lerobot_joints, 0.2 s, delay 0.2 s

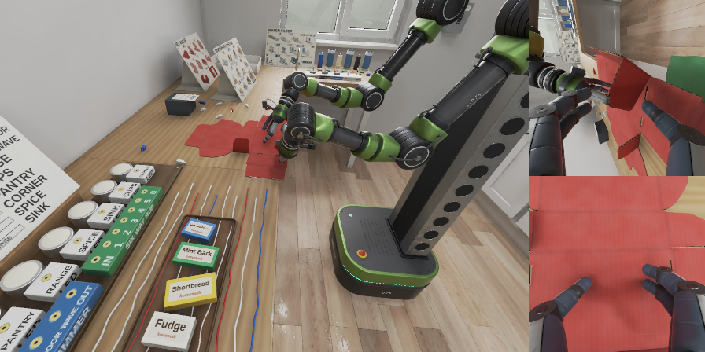R joints -16 23 84 29 -75 95, 684 -24 24, 46 -7 -89, 1 -100 9, 70, tips 0 -44 145, 12 43 147, -12 43 147. L joints 9 21 89 25 -102 -90, 612 131 77, 12 -89 -44, 12 45 -89, 70, tips 0 44 146, 12 -43 147, -12 -43 147. Torso joints 550. Base. Camera 637 887 506, 4 -79 -62, -100 -8 4
{"right_j1.pos": -15.8, "right_j2.pos": 23.3, "right_j3.pos": 83.9, "right_j4.pos": 28.9, "right_j5.pos": -75.4, "right_j6.pos": 94.8, "right_grip.pos": 55, "right_thumb_x.pos": 0.0, "right_thumb_y.pos": -44.0, "right_thumb_z.pos": 145.5, "right_index_x.pos": 11.5, "right_index_y.pos": 42.9, "right_index_z.pos": 146.6, "right_middle_x.pos": -11.5, "right_middle_y.pos": 42.9, "right_middle_z.pos": 146.6, "left_j1.pos": 8.8, "left_j2.pos": 20.8, "left_j3.pos": 89.5, "left_j4.pos": 25.2, "left_j5.pos": -102.4, "left_j6.pos": -90.5, "left_grip.pos": 55, "left_thumb_x.pos": 0.0, "left_thumb_y.pos": 43.9, "left_thumb_z.pos": 145.6, "left_index_x.pos": 11.5, "left_index_y.pos": -43.0, "left_index_z.pos": 146.9, "left_middle_x.pos": -11.5, "left_middle_y.pos": -43.0, "left_middle_z.pos": 146.9, "t1.pos": 549.6, "forward.pos": 0.0, "left.pos": 0.0, "turn_left.pos": 0.0}

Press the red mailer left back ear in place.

{"right_j1.pos": -16.4, "right_j2.pos": 23.4, "right_j3.pos": 82.1, "right_j4.pos": 27.0, "right_j5.pos": -75.1, "right_j6.pos": 94.8, "right_grip.pos": 57, "right_thumb_x.pos": 0.0, "right_thumb_y.pos": -46.0, "right_thumb_z.pos": 146.5, "right_index_x.pos": 11.5, "right_index_y.pos": 42.8, "right_index_z.pos": 145.9, "right_middle_x.pos": -11.5, "right_middle_y.pos": 42.8, "right_middle_z.pos": 145.9, "left_j1.pos": 9.8, "left_j2.pos": 29.7, "left_j3.pos": 71.8, "left_j4.pos": 27.8, "left_j5.pos": -81.3, "left_j6.pos": -95.4, "left_grip.pos": 40, "left_thumb_x.pos": 0.0, "left_thumb_y.pos": 28.3, "left_thumb_z.pos": 143.2, "left_index_x.pos": 11.5, "left_index_y.pos": -29.8, "left_index_z.pos": 145.0, "left_middle_x.pos": -11.5, "left_middle_y.pos": -29.7, "left_middle_z.pos": 145.0, "t1.pos": 548.9, "forward.pos": 0.1, "left.pos": 0.0, "turn_left.pos": 0.0}
